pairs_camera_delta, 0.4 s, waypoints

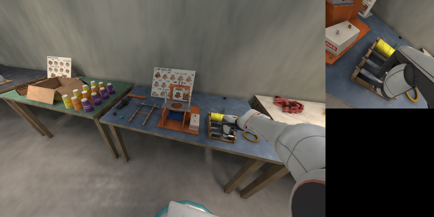R 391 165 711, 1 77 64, 28 -62 74, 3, tips 22 49 176, 22 83 177, 9 62 104, -14 58 92, -30 56 84. Base. Head 15 37. Camera 606, 0 -80 -60

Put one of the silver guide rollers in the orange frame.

position x=+0 y=-4 z=-2 grip=-3 thumb thumb_x=+1 thumb_y=+12 thumb_z=-3 index index_x=+2 index_y=-9 index_z=-2 middle middle_x=+0 middle_y=+0 middle_z=-7 ring ring_x=+0 ring_y=+0 ring_z=-6 little little_x=+1 little_y=+1 little_z=-6 | base forward=+0 left=+0 turn_left=+0.0
